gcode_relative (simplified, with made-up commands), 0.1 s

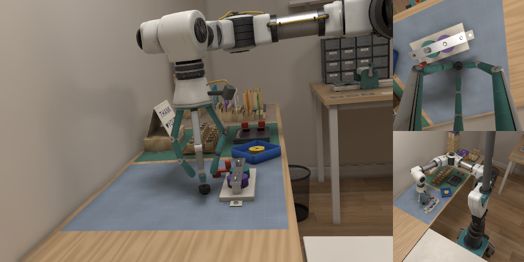R 513 122 46, 0 0 -100, 74 67 0, 38, tips 0 -25 200, 22 13 199, -22 12 199. Camera 339 811 311, 24 -94 -23, -97 -22 -12

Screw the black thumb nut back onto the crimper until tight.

G91 G1 X-0.1 Y-0.2 Z-1.1 A-0.2 B0.1 C0.3 S37.5
